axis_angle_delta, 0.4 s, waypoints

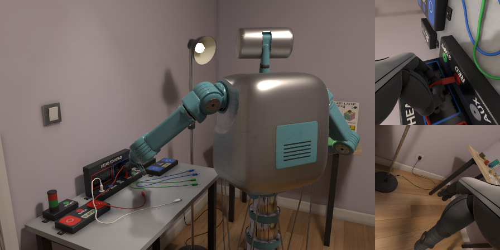R 365 -360 -12, 0 0 -100, 100 0 0, 96, tips 15 -12 123, 21 106 124, 4 106 125. L 568 470 65, 43 65 -62, -82 57 3, 0, tips 17 -42 104, 20 -49 106, 7 -45 62. Base. Camera -921 712 657, 90 -37 -23, -38 -92 -1

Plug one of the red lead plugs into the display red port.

right position: 0.1 0.1 0.0; rotation: -0.48 0.87 -0.06 0.2; thumb: 0.0 0.0 0.0
left position: -0.5 -0.1 -2.1; rotation: 0.13 0.99 0.07 1.2; thumb: 0.4 -2.0 -1.5; index: 0.5 2.0 -1.7; middle: 0.0 0.0 0.0
base: 0.0 0.0 0.0
